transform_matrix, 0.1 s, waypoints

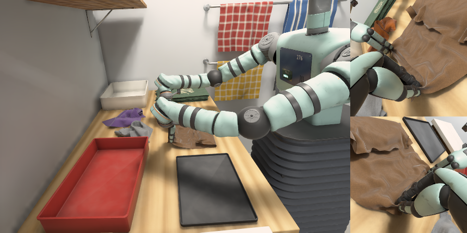R 567 -160 812, 4 1 -100, -19 98 0, 0, tips 11 36 104, 19 42 106, 3 36 104. L 576 -12 810, 4 0 -100, 15 99 1, 0, tips 13 -32 105, 19 -41 105, 4 -40 105. Base. Camera 585 715 1258, -4 -90 -43, -100 6 -5
right matrix: -0.980 -0.193 0.036 0.567 -0.193 0.981 0.006 -0.160 -0.036 -0.001 -0.999 0.812; gripper: 0.000; thumb: 0.011 0.036 0.104; index: 0.019 0.042 0.106; middle: 0.003 0.036 0.104
left matrix: -0.988 0.151 0.037 0.576 0.151 0.989 0.000 -0.012 -0.036 0.005 -0.999 0.810; gripper: 0.000; thumb: 0.013 -0.032 0.105; index: 0.019 -0.041 0.105; middle: 0.004 -0.040 0.105
base: 0.000 0.000 0.000

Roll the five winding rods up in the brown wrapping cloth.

right matrix: -0.979 -0.193 0.069 0.565 -0.193 0.981 0.016 -0.161 -0.071 0.002 -0.997 0.821; thumb: 0.016 0.062 0.090; index: 0.015 0.022 0.095; middle: 0.004 0.030 0.100
left matrix: -0.986 0.151 0.063 0.574 0.151 0.988 -0.009 -0.013 -0.064 0.001 -0.998 0.821; thumb: 0.017 -0.062 0.090; index: 0.015 -0.024 0.096; middle: 0.004 -0.031 0.100
